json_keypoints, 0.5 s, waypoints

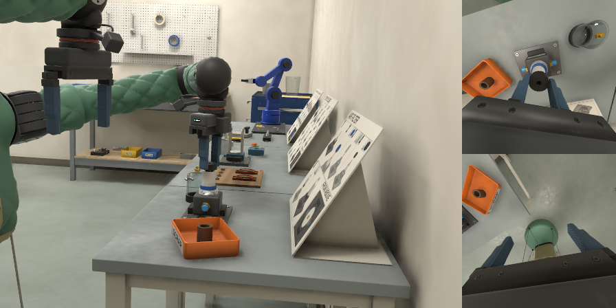R 541 -144 1061, 0 0 -100, -10 -100 0, 110. L 623 252 934, 0 0 -100, 24 97 0, 37. Camera 1039 -846 1166, -31 93 -17, 95 32 5
{"right": {"points": [540.5, -144.4, 1180.7, 547.3, -79.8, 1060.7, 534.3, -209.2, 1060.7]}, "left": {"points": [623.5, 251.8, 1053.7, 630.1, 279.6, 933.7, 616.7, 224.5, 933.6]}}

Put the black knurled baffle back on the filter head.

{"right": {"points": [540.5, -144.4, 1180.7, 547.2, -79.8, 1060.7, 534.2, -209.2, 1060.7]}, "left": {"points": [623.5, 252.1, 1053.1, 631.8, 287.2, 933.1, 614.6, 217.5, 933.0]}}
